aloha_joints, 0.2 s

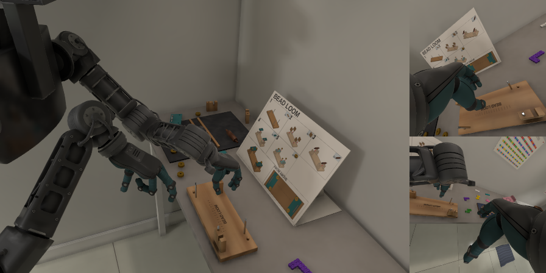R joints 45 42 -39 138 40 -110 60, 433 -154 298, 0 0 -100, 100 0 0, 96, tips 15 -12 123, 24 105 124, 6 106 125, -10 40 66. L joints 42 -1 -43 82 -10 -109 76, 595 47 157, -1 -1 -100, -73 -69 1, 34, tips 15 -22 125, 24 -71 126, 6 -71 125, -10 -40 66. Torso joints 409. Base. Camera 679 -725 866, -16 81 -56, 98 19 0
[0.734, -0.017, -0.745, 1.439, -0.170, -1.907, 1.326, 0.36, 0.015, -0.022, 0.125, 0.024, -0.071, 0.126, 0.006, -0.071, 0.125, -0.010, -0.040, 0.066, 0.792, 0.737, -0.683, 2.410, 0.703, -1.919, 1.042, 1.00, 0.015, -0.012, 0.123, 0.024, 0.105, 0.124, 0.006, 0.106, 0.125, -0.010, 0.040, 0.066, 0.409, 0.000, 0.000, 0.000]

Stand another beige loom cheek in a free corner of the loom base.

[0.736, -0.019, -0.745, 1.435, -0.170, -1.907, 1.326, 0.36, 0.015, -0.022, 0.125, 0.024, -0.071, 0.126, 0.006, -0.072, 0.125, -0.010, -0.041, 0.065, 0.792, 0.738, -0.682, 2.409, 0.703, -1.917, 1.041, 1.00, 0.015, -0.012, 0.123, 0.023, 0.106, 0.124, 0.006, 0.106, 0.125, -0.010, 0.040, 0.066, 0.409, 0.000, 0.000, 0.049]
